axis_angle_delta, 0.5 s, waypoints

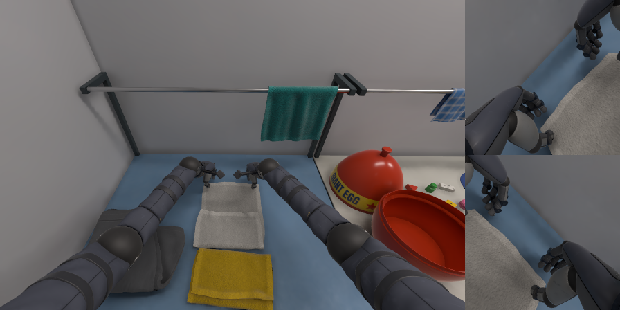R 704 -83 821, 4 1 -100, 98 21 4, 33, tips 15 22 125, 21 71 126, 4 71 125, -13 72 122, -27 74 109. L 710 99 820, 3 -1 -100, -96 28 -4, 34, tips 15 -23 124, 21 -72 125, 4 -71 125, -13 -72 121, -28 -74 109. Base. Head 0 42. Camera 134 0 1494, 74 0 -67, 0 -100 0

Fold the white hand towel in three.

right position: -0.2 -1.1 -2.0; rotation: -0.05 1.00 0.00 0.9; gripper: 3.6; thumb: 0.0 -0.1 0.0; index: 0.0 0.1 0.0; middle: 0.0 0.1 0.0; ring: 0.0 0.1 0.0; little: 0.0 0.1 0.0
left position: -0.1 0.9 -2.0; rotation: 0.44 0.90 0.04 1.0; gripper: 3.6; thumb: 0.0 0.1 0.0; index: 0.0 -0.1 0.0; middle: 0.0 0.0 0.0; ring: 0.0 -0.1 0.0; little: 0.0 0.0 0.0
base: 0.0 0.0 0.0
